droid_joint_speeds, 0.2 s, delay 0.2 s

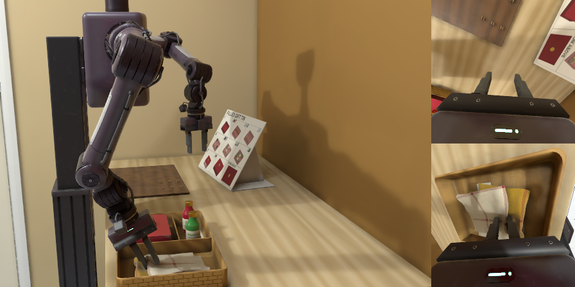R joints 34 87 -146 111 51 -17 -14, 92 -416 39, 43 -1 -90, -90 3 -43, 18. L joints 91 54 -115 129 -70 -15 91, 324 190 186, 1 0 -100, 95 32 1, 50. Torso joints 850. Base. Camera 5 -1583 573, 21 96 -20, 98 -22 -1

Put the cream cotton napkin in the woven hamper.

[-0.04, 0.16, 0.31, 0.08, -0.65, -0.06, 0.12, 0.81, -0.09, 0.00, 0.03, -0.04, 0.01, -0.05, -0.04, 0.54, 0.019, 0.000, 0.000, 0.00]
